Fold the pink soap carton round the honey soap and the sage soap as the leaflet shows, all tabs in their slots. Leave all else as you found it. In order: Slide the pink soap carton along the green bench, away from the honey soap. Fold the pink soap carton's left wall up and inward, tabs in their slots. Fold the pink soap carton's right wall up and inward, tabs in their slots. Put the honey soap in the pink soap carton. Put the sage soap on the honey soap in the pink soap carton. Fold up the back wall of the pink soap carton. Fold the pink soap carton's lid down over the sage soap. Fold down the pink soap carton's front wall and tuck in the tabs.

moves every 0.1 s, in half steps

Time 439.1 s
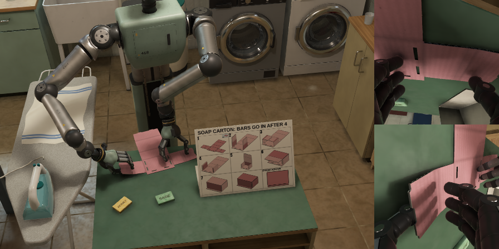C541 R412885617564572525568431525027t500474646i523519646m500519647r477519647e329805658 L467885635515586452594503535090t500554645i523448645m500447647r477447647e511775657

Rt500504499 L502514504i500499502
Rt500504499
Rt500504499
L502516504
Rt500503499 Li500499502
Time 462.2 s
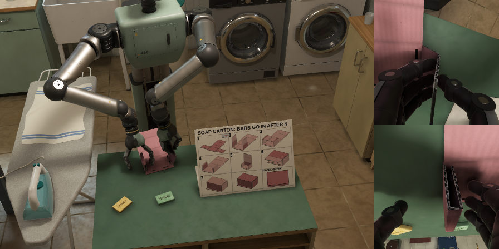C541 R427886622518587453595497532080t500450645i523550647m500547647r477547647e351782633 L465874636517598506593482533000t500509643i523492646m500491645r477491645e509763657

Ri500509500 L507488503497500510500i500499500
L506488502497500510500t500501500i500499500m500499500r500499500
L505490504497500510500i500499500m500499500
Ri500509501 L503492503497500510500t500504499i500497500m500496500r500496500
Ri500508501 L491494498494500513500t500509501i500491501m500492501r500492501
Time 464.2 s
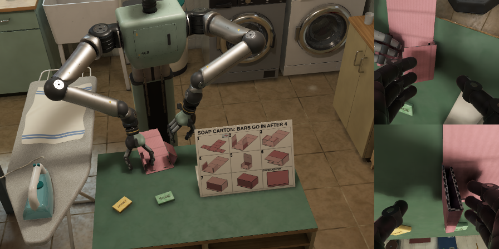C541 R428886622519586453595497533079t500450645i523549646m500547647r477547647e350783634 L476861641468594488589534532055t500537645i523465647m500465647r477465646e560761679

L545544518498500512500e549540545
L513562506498500509500e517548514
L488560496e490544490
Ri500506501 L474544491497500503500e478530477
L463530488e475522474
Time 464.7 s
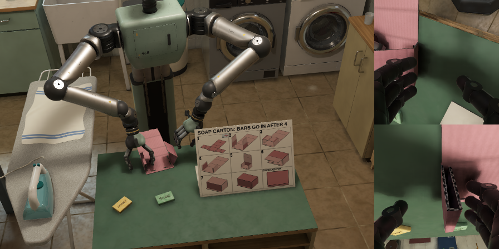C541 R428886622519586454594497533080t500450645i523548647m500547647r477547647e350783634 L479875642462591487586541531055t500537645i523465647m500465647r477465646e564771682

L462520487
L466518488
L472522490501500498500
L475528493501500496500m500499500
R496518502 L479530494503500490500t500497500i500503500m500502500r500502500
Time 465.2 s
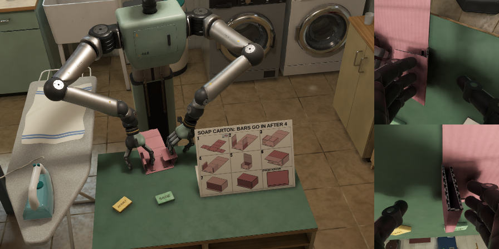C541 R428886622519586453594497533080t500450645i523548647m500547647r477547647e350783634 L470881638462592487586540531055t500537645i523465647m500465647r477465646e556776676

L481528495506500479500t500498500i500501500m500501500r500501500
Ri500505500 L479520494510500472500t500495499i500503500m500503500r500503500
Ri500504500 L481514492510500472500t500495499
L487508494507500475500t500494499i500503500m500504500r500504500
R497516503i500503501 L497502500504500483500i500504500r500504500
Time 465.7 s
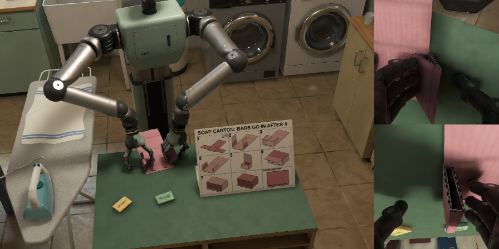C541 R428886622519586454595497532080t500450645i523550646m500547647r477547647e350783634 L465886637483598494593518533047t500532644i523468647m500467647r477467646e537776664

L506500505503500490500t500496500m500504500r500504500
Ri500501502 L512502504503500493500t500496500i500504500m500504500r500504500
L510502503502500494500
R497518503 L506502502501500496500i500504499
Ri500501502 Lm500503499
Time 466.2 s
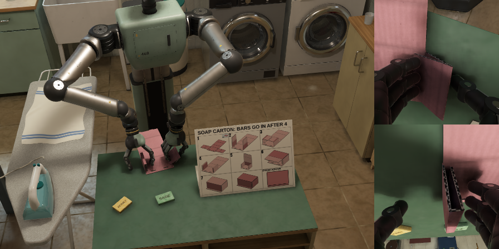C541 R428886622519586453595497532079t500450645i523549646m500547647r477547647e350784633 L466886637489599496594511533040t500527644i523470647m500470647r477469647e533775662

Lr500503499
hold
hold
Ri500501502
Ri500500502
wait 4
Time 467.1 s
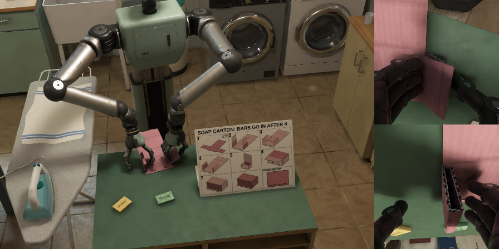C541 R428886622519586454595496532080t500450645i523549647m500547647r477547647e350783634 L466886637489599496594511533039t500527644i523471646m500470646r477470646e533775662

hold
hold
Ri500500503
hold
hold
Ri500500502
hold
R496518502i500500501
hold
hold
hold
Ri500499501
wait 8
Ri500498502
hold
hold
hold
hold
Ri500498501
hold
hold
hold
hold
R496518502
hold
hold
Ri500498502
hold
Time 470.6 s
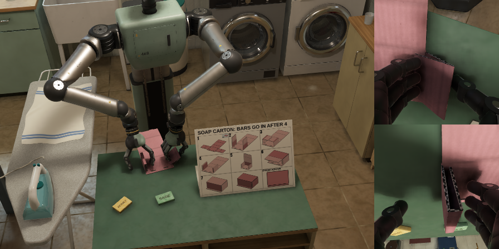C541 R428886622519586454595496532080t500450645i523548647m500547647r477547647e350784634 L466886637489599496594511533039t500527644i523471646m500470646r477470646e533775662

hold
hold
hold
hold
Ri500497503
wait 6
Ri500498501
hold
L509502505
L513502506
L513502506
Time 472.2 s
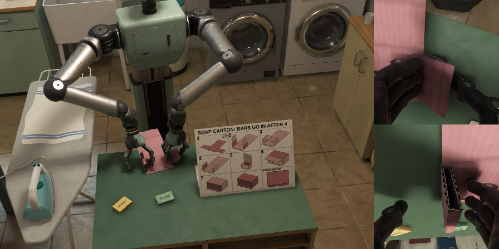C541 R428886622519586454594496532080t500450645i523548646m500547647r477547647e350783634 L467886637489599496594511533039t500527644i523471646m500470646r477470646e534775663

L513502506r500503500
L509504502503500497500e488494496
L501504498502502494500t500503501i500502501m500502501e476494491
L495504496502502494500m500503501
Ri500499502 L494506495502500494500t500505501i500499501m500499501r500500501
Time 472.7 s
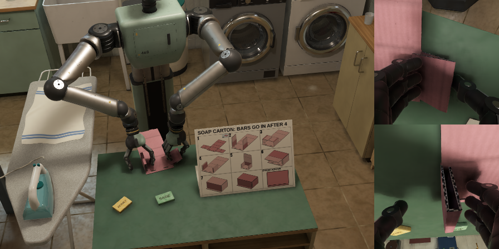C541 R428886622519586453595496532080t500450645i523548646m500547647r477547647e350783634 L468886637491600497594509532039t500528644i523472646m500472646r477471646e531773662

L494506495502500494500t500505500i500496500m500497500r500497500
L493506497502502494500t500502500i500498500m500498501r500499501
L493506497501502493500
L493506499501500493500t500498500i500502500m500501500r500501500
L494506501502500494500t500499500i500505500m500501500r500504500
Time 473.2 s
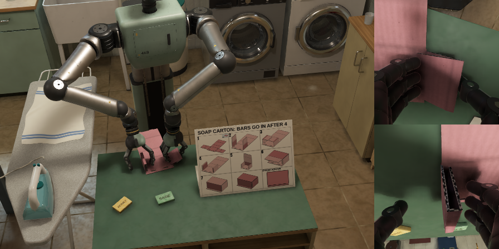C541 R428886622519586454595496532080t500450645i523548646m500547647r477547647e350783634 L466886636497600498595504532045t500532645i523470647m500470647r477471646e525774660

L493506499t500487497i500507499m500507498r500506499
L491506498t500473491i500513497m500514497r500512498
L490506497501500498500t500463485i500518495m500518495r500517496
L490506497503500497500t500468486
L491508498t500474489i500519494m500520494r500520494
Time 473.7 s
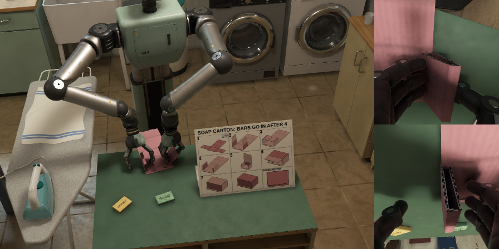C541 R428886622519586454595496532080t500450645i523548647m500547647r477547647e350783634 L463886635498600499595502532019t500514639i523478645m500478645r477478645e522774659

Ri500500502 Lt500481492i500518494m500519494r500519494
Li500516496m500517495r500517495
Lt500482492m500514496r500514496
Lt500481491r500514496
Lt500480491i500513496m500514496
Ri500499501 L505506504t500479490r500514495
hold
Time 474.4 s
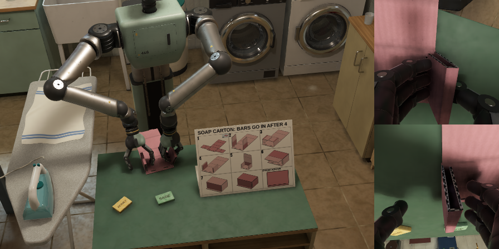C541 R428886622519586454595496532080t500450645i523548647m500547647r477547647e350783634 L463886635499600500595501532010t500513641i523485644m500485645r477485644e521774659

L506506502
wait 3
Ri500499502 L507504503
hold
hold
Lt500485493i500510497m500511496r500512496
L507502503t500495498i500504499m500504499r500504499
Lt500501500i500499500m500499500r500499500
Ri500498502 L509500505
L509494505497500510500t500501500
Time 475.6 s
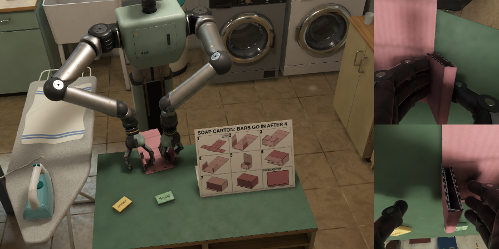C541 R428886622519586454595496532080t500450645i523548646m500547647r477547647e350783634 L463886635499600500595501532014t500513642i523482645m500482646r477482645e522774659

L509488505492500522500t500501500i500500499m500500499r500500499
L511482506490500531500t500503500i500498500m500498500r500499500
L509480505489500535500t500507501i500495500m500495500r500495500
L506478502488500537500t500509502i500494501m500495501r500494501e594508546
L503478503488500534500t500509503m500496501e581506546
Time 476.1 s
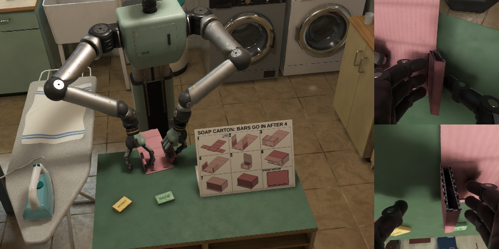C541 R428886622519586454595496532080t500450645i523547647m500547647r477547647e350783634 L465881636472596491591529531024t500519642i523478645m500478646r477478645e544775668

L493482499490500525500t500507502m500497501e553508533
Ri500500502 L482484493493500518500i500499501r500499501e525512517
L476488491497500510500t500503501r500499501
L476492491499500507500
L472492490
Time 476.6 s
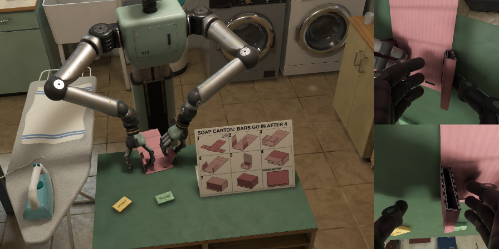C541 R428886622519586454595497532080t500450645i523547647m500547647r477547647e350783634 L461878635459590486585543529037t500530645i523475647m500475646r477475647e551777672

Ri500501502 L474494491
L478496495t500494499
L485498496t500492499
Ri500502502 Lt500491499
Lt500490499
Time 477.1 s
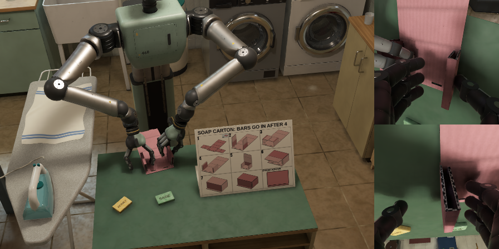C541 R428886622519586454595496533080t500450645i523547647m500547647r477547647e350783634 L459877634459590487585543529040t500532646i523475647m500475646r477475647e549777671

Ri500503501 Lt500489498
Lt500488498
Lt500488498
Lt500488498
Lt500488497
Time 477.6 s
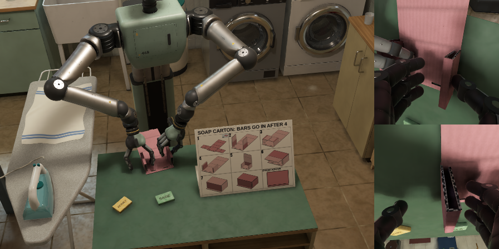C541 R428886622519587454595497532080t500450645i523548646m500547647r477547647e350783634 L459877634459590487585543529036t500529646i523475647m500475646r477475647e549777671

Ri500503502
L497498500t500489497
L509496505t500489497
R494510501 L522486508499500502500
R493490502 L528468510499500504500
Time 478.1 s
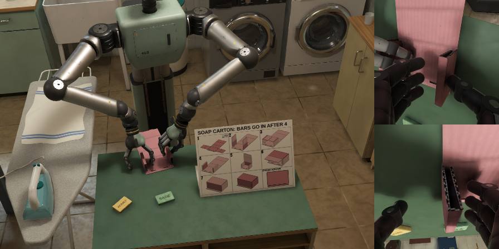C541 R428886622519587454595497532080t500450645i523549647m500547647r477547647e350783634 L461876635458590486585544528028t500521643i523475647m500475646r477475647e552776672

R495466503 L530454511497500507500t500501500
R496440502496502505500i500499500e514466486 L528442513495500509500t500507502e543468535
R492424501i500498499 L524446512498500509500t500508502e536470529
R486412499i500498499 L512470507
R484422497
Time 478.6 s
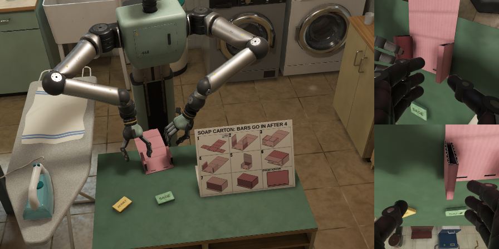C541 R426869622516586452595500532079t500450645i523549647m500547647r477547647e350773633 L467864637452586484582550528032t500525644i523475647m500475646r477475647e562770680

R488458498i500499499
R496488499
hold
hold
hold
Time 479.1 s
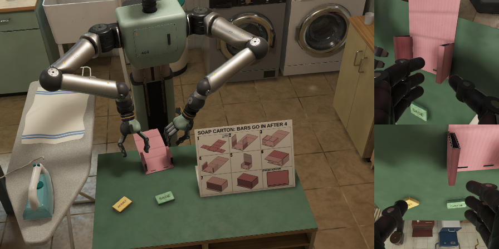C541 R424864622516587452595500532080t500450645i523548647m500547647r477547647e349770633 L467864636452587485582550528033t500526645i523475647m500475646r477475647e562770680

hold
Rt500497501i500506500m500503500r500507500
Rt500490502i500524499m500511501r500524499
Rt500481502i500537494m500520501r500538493
Rt500478499i500544484m500522499r500540487
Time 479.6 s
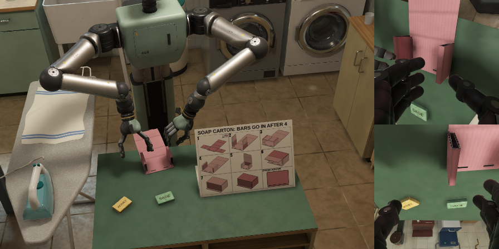C541 R424864622516586452595500532108t500437647i523577644m500563648r477578644e349770633 L467864636452587484582550528033t500526645i523475647m500475646r477475647e562770680

Ri500529486m500515498r500529486
Rt500491498i500517489r500516490
Ri500508494r500509493
hold
R500498500500502500500t500501500m500499500 Lt500502500i500499500m500499500r500499500
